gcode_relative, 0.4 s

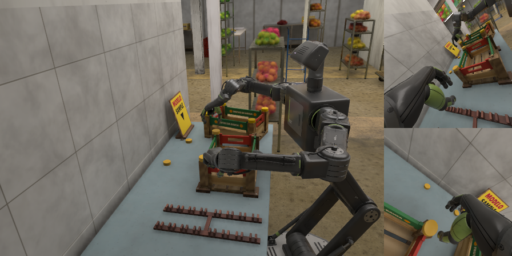R 455 -251 211, 5 0 -100, 95 -32 5, 62, tips 15 8 124, 24 84 125, 6 84 125, -10 41 60, -22 41 54. L 502 294 237, 7 -40 -91, -17 90 -41, 26, tips 15 -26 125, 24 -67 125, 6 -67 125, -10 -40 66, -21 -39 59. Base. Camera 618 1231 804, -3 -92 -39, -100 6 -7

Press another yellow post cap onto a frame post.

T1 G91 G1 X48.0 Y-80.3 Z1.4 A0.0 B0.0 C0.0 S58.7
T1 M100 (thumb) 0.1 1.4 0.5
T1 M100 (middle) 0.1 -1.0 -0.1
T1 M100 (ring) 0.1 0.8 0.6
T1 M100 (little) 0.8 -2.8 2.6
T2 G91 G1 X0.2 Y-0.8 Z0.1 A0.0 B0.0 C0.0 S26.3
